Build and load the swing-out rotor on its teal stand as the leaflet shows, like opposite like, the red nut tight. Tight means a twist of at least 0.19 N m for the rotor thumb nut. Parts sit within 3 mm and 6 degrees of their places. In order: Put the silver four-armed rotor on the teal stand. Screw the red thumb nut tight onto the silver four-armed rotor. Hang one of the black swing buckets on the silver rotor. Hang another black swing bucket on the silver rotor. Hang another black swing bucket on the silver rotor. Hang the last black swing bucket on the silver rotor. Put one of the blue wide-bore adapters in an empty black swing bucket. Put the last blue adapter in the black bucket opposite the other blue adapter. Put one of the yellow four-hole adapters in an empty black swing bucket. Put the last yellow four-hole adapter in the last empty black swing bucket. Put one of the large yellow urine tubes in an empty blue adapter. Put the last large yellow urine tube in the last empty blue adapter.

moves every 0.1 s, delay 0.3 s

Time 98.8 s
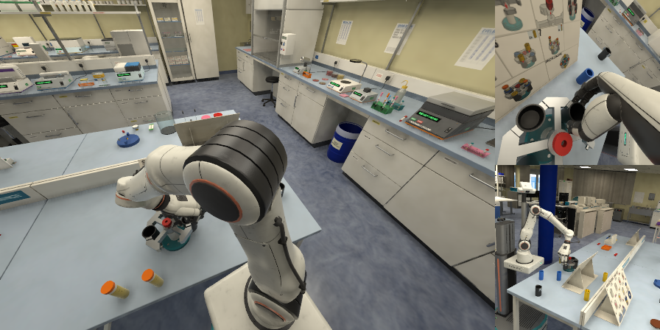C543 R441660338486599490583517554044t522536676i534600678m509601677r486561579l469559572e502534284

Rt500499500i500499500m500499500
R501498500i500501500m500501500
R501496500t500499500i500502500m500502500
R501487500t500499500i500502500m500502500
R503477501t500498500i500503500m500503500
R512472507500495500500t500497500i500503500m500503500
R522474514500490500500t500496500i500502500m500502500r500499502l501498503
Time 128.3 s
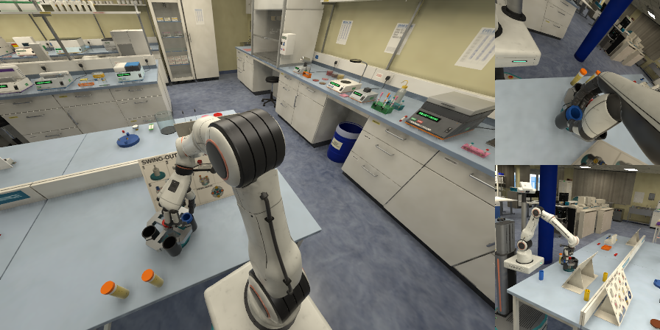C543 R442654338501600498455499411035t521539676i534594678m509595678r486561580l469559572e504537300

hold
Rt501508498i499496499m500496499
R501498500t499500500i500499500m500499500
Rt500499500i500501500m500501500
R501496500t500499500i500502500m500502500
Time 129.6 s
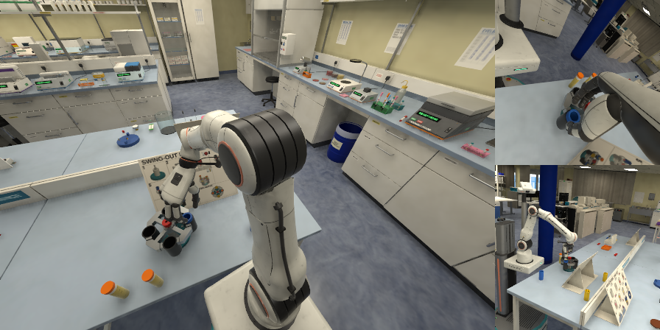C543 R448643338500600499449499414051t522531676i534603678m509603678r486560583l469558575e511534293

R551508501500518499500l501500502
R551509502500518498500l501500502
R551509502500517498500r500499501l500500502
R552510502500517498500r500499501
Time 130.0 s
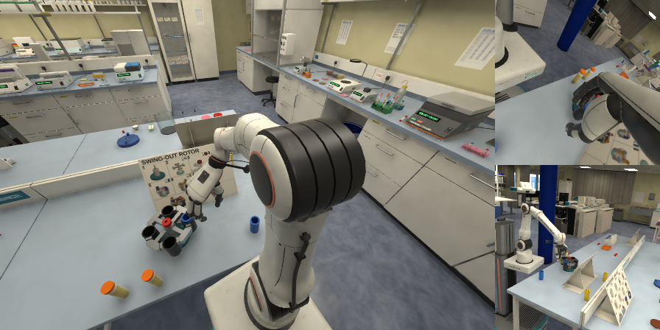C543 R470643339498600499429498429054t522529676i534604678m509604678r486559591l469556581e520531281

R552511501500517498500l500499501
R548512502500514498500l501499501
R542513502500510497500
R534514501500507497500
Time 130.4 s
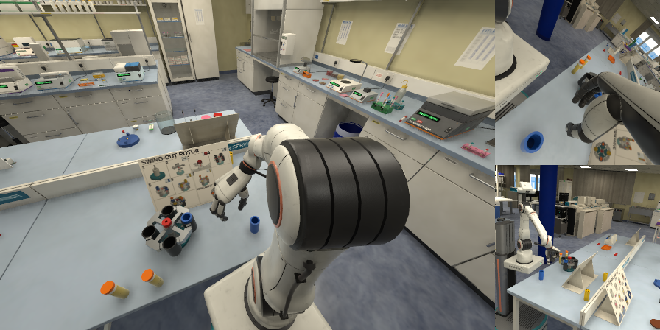C543 R492647340497600499412497452054t522529676i534604678m509604678r486557594l469556584e523531273

R523514500500504498500
R513512500
R506507501
hold
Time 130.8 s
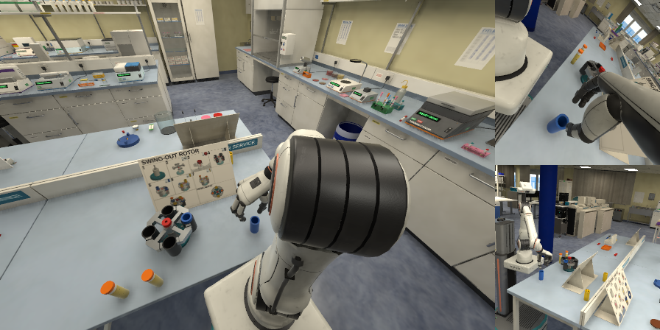C543 R511653340498600500405498468054t522529676i534604678m509604678r486557594l470555585e523531274

hold
hold
hold
R500506498501501499500t500497500i500503500m500503500
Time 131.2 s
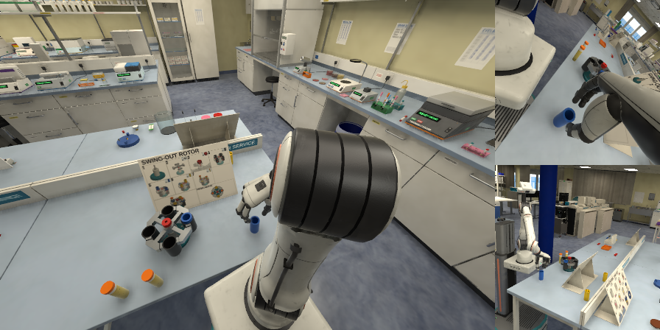C543 R514656341498600500405498469054t522529676i534604678m509604678r486557594l470555585e524531277

R500512497
R499515497500500499500
R499515498500500499500
R500512499
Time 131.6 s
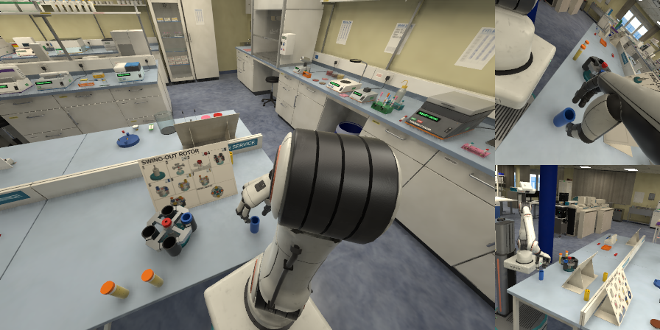C543 R514657340500600500405500469055t522529676i534605678m509605678r486557594l470555585e524531276

R500508499
R500504500
R500501500
hold
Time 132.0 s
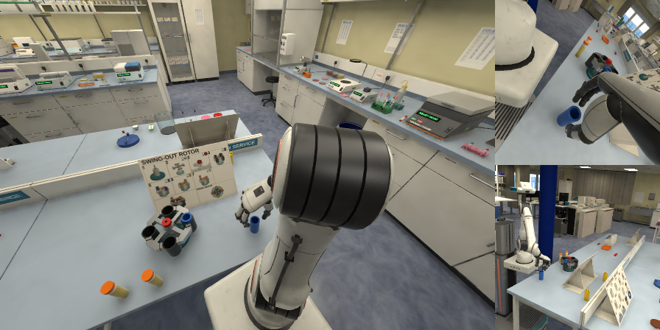C543 R514664340501600500405501469060t521526676i534607678m509607678r486557594l470555585e525531280

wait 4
R499500500
hold
hold
hold
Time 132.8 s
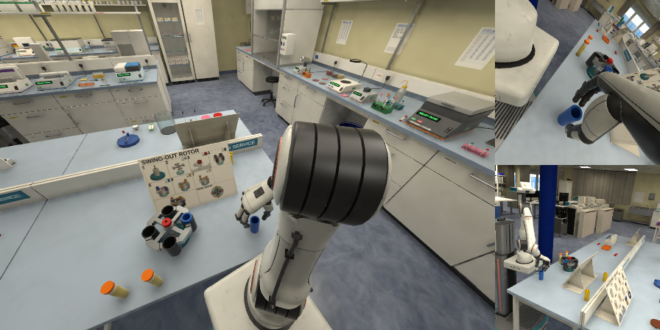C543 R514665340501600500405501469060t521526676i534607678m509607678r486557594l470555585e525531281

Rt500506500i500494500m500494500
Rt500512500i500488500m500488500
Rt500512500i500487500m500488500
Rt500503499i500498499m500498499
Rt501514497i499493498m500493497r500501497l500501497
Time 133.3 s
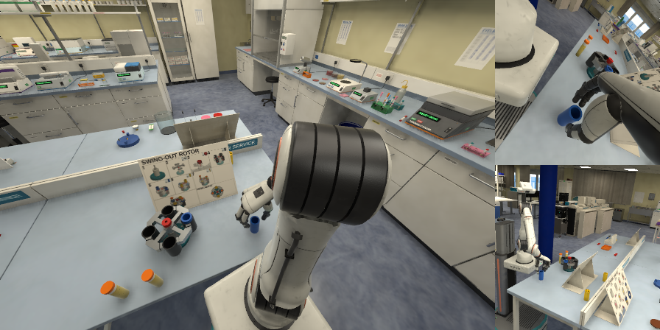C543 R514665340501600500405501469053t522529676i534604678m509604678r486557594l470555585e525531281

Rt502527492i498487496m499487495r500500496l501500496
Rt503536488i498481495m499482494r500500496l501501496
Rr500500496l501501496
R500498499t504535488i497482495m500483494r500500496
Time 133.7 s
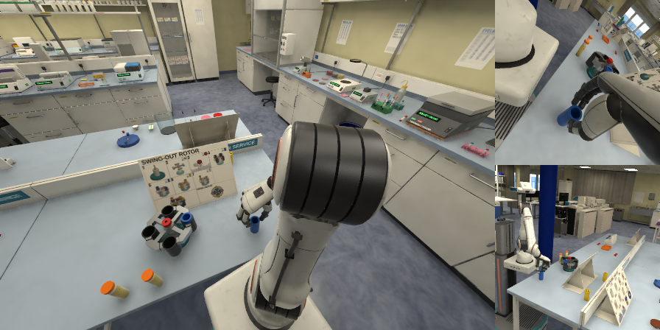C543 R514665340501600500405501469036t522539676i534596677m509596677r486557592l470556583e525531281

R500495499t504533489r500500496l500501497
R500489500t503531490i497484495m500484494r499501496l500501497
R501482500t503528491i498485496m499486495r499501496l500501497
R501477500t503526492i498486496m499487495r500501496l500501497
